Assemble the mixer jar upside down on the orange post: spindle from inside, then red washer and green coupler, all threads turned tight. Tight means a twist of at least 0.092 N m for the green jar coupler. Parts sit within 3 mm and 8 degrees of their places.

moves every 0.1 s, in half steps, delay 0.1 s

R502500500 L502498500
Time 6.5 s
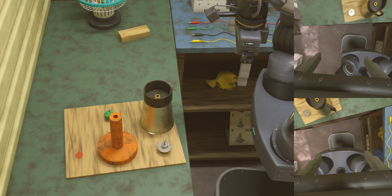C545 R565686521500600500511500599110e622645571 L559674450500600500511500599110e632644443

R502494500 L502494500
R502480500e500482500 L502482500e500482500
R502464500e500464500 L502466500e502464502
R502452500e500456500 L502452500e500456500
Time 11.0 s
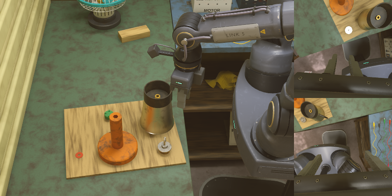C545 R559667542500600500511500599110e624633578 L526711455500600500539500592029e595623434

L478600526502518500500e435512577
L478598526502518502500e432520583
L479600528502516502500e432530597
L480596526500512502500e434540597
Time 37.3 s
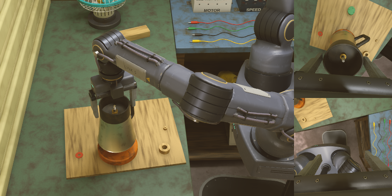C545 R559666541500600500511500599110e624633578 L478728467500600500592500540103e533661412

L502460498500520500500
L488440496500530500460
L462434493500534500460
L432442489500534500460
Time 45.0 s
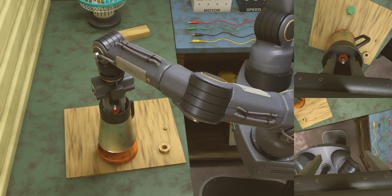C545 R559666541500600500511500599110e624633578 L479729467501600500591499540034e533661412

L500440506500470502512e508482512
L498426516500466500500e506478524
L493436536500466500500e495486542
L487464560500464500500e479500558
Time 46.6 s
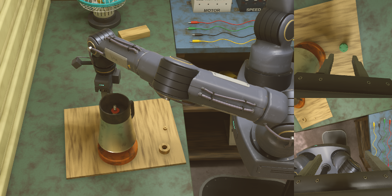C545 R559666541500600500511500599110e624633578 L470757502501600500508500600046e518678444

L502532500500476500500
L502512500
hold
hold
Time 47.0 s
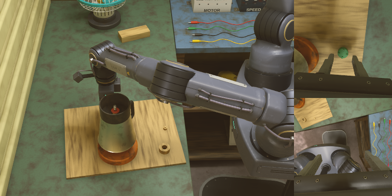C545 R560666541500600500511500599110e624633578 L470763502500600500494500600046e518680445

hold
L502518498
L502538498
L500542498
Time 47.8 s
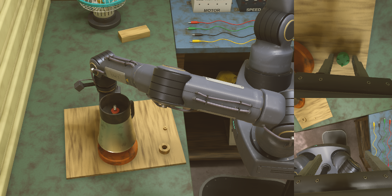C545 R559666541500600500511500599110e624633578 L470772502500600500494500600046e516685446

L502498498500498502479
hold
L502498498500500500500
hold
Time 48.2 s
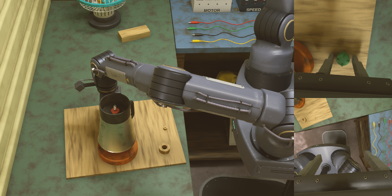C545 R560666541500600500511500599110e624633578 L470772502500600500494500600038e516684446

hold
hold
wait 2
L502476500500486500500e502494496
L502450500500474500500
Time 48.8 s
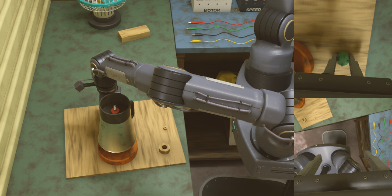C545 R560666541500600500511500599110e624633578 L470772502500600500494500600031e516684446

L500426498500468500500
L502412498500466500500
L502402498500464500500
L502404498500464500500
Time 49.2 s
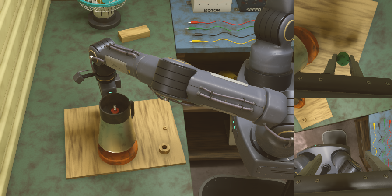C545 R559666541500600500511500599110e624633578 L470758502500600500471500596031e519676445

L502402494500462500500e518460498
L506406486500462498500
L507410472500462500500
L511414460500464500500
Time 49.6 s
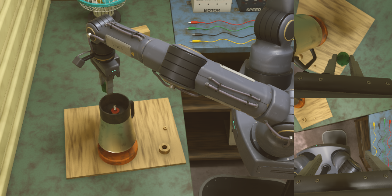C545 R559666541500600500511500599110e624633578 L470734500500600500442500582031e525664443

L515422446500464500500
L517430436500462500500
L521440426500462498500
L523450420500462498500e537466445
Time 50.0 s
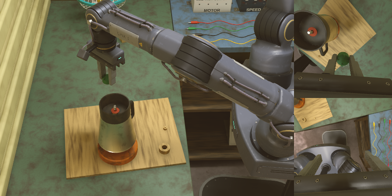C545 R560666541500600500511500599110e624633578 L473720490499600501424499565031e531656437

L522464416498464500500e537470443
L523474420498466500500
L517488438500468500500
L511498458500464500500
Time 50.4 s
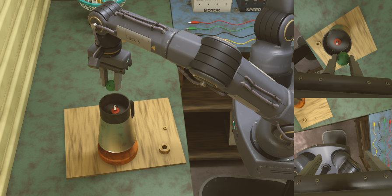C545 R560666541500600500511500599110e624633578 L477711473500600500409500542031e539648425

L508502480500442498500
L504500494500420500500
L502498500500408500500
L502498500500406500500e504492512
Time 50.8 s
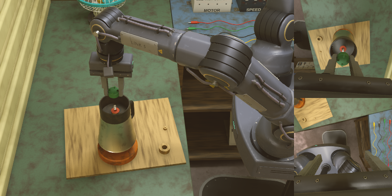C545 R559666541500600500511500599110e624633578 L479712467500600500400500491031e544644424

L502498500500406500500
L502498500500412500500
L502498500498446500500
L502498500498480500500
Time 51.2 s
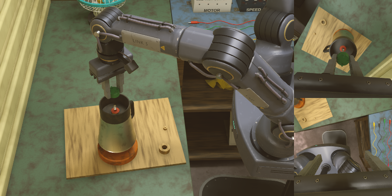C545 R559666541500600500511500599110e624633578 L479711467500600501427500432031e545643427

hold
hold
L502518498
L502536498
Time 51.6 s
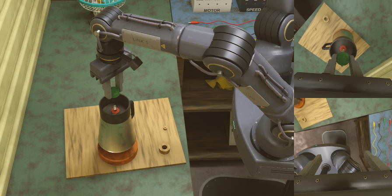C545 R559666541500600500511500599110e624633578 L479712467500600500429500430031e545643427

L502542500
L502536500
L502528500e492510492
L502520500
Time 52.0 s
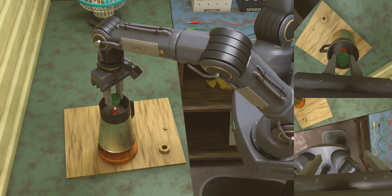C545 R559666541500600500511500599110e624633578 L479720467500600500429500430031e543644427

L504522500502500500500
L502522498
L502514498
hold
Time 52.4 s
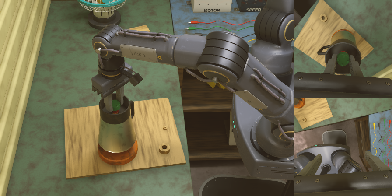C545 R560666541500600500511500599110e624633578 L479724467500600501429500430031e542645426

hold
L502506498500546500500
L502506498500592500500
L502504498500612500500
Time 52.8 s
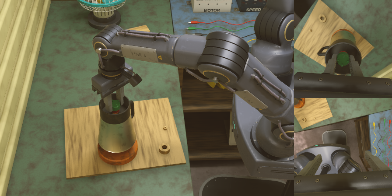C545 R560666541500600500511500599110e624633578 L479724467500600500415500448031e541646425

L502504498500612500500e488518478
L502504498500612500500
L502504498500610500500
L504504498500612500500e488520480
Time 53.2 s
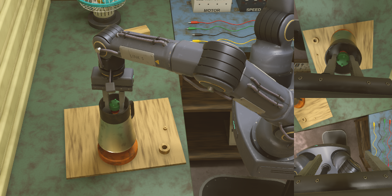C545 R559666541500600500511500599110e624633578 L479725467500600500404500528031e539649421

L504504498500612500500
L504502498500614500500
L504502498500612500500
L502502498500612500500e486524480
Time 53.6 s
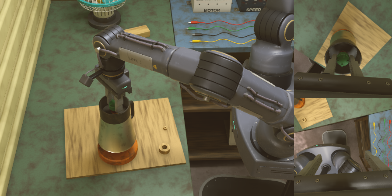C545 R559666541500600500511500599110e624633578 L479725467500600500447500585031e538652418

L502502498500612500500
L502502498500610500500
L502502498500612500500
L502502498500612500500e488526484
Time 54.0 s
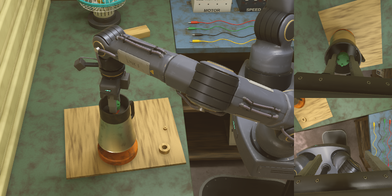C545 R560666541500600500511500599110e624633578 L479725467500600500537500593031e535657414

L502500498500614500500
L502500498500612500500
L502500498502610500500e488524486
L502500498500610500500
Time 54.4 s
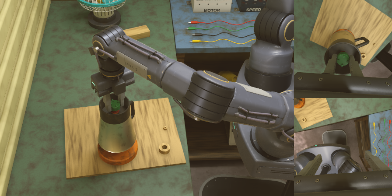C545 R559666541500600500511500599110e624633578 L479725467500600500594500534031e533662411

L502500498500612500500
L502500498500612502500e488526490
L502498498500610502500
L502498498500610500500
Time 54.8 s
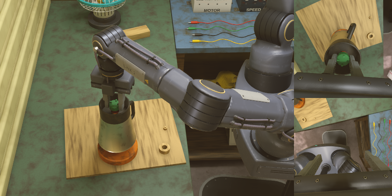C545 R560666541500600500511500599110e624633578 L479725467500600500588500452031e531667408

L502498500500608500500e488524494
L502498500500612500500
L502498498500612500500
L502498498500610500500e492522496
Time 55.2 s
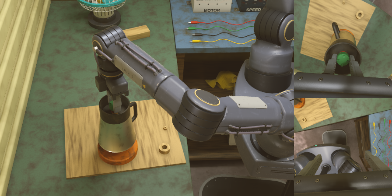C545 R559666541500600500511500599110e624633578 L479725467500600500523500403031e529671407

L502498498500600502500
L502498498500564500500
L502498498500522500500
hold
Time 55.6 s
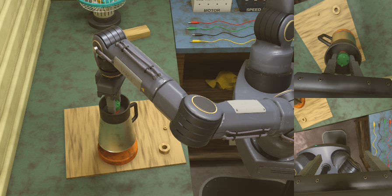C545 R560666541500600500511500599110e624633578 L479725467500600501466501406031e528674406

hold
L502498498498500500510
L502498498498500500508
hold
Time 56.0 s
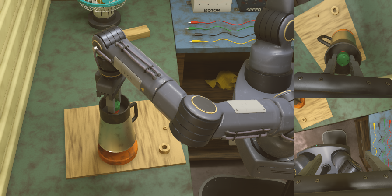C545 R559666541500600500511500599110e624633578 L479725467500600500464500407031e528674407

hold
hold
hold
L502498500500474500500
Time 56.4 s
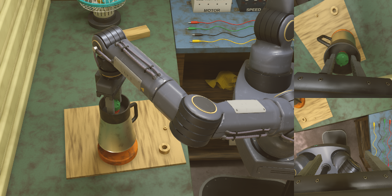C545 R559666541500600500511500599110e624633578 L479725467500600500465500406039e528674407

L502498500500430500500e502492502
L504498500500400500500
L504498500500392500500
L502498500500390500500e508482506
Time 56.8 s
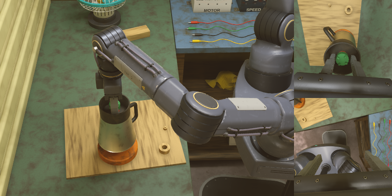C545 R559666541500600500511500599110e624633578 L479725467500600500529500404039e530670407

L502498500500390500500
L502498500500388500500e506482508
L502498500500386500500
L502500500500390500500
